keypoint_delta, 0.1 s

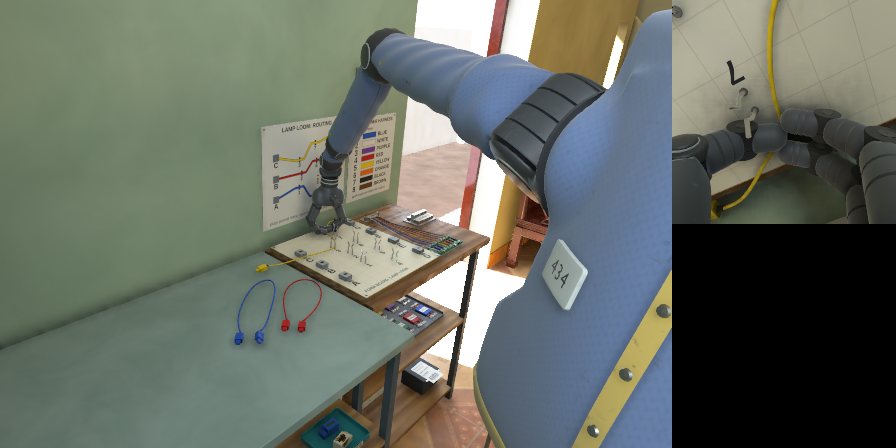R -9 666 1470, -5 100 3, -96 -4 -28, 0, tips 0 -9 159, 15 6 160, -15 5 161. Base. Camera 684, 2 40 92, 100 -5 0

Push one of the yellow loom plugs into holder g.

R500502500t500504498i500497499m500496498 B500500500
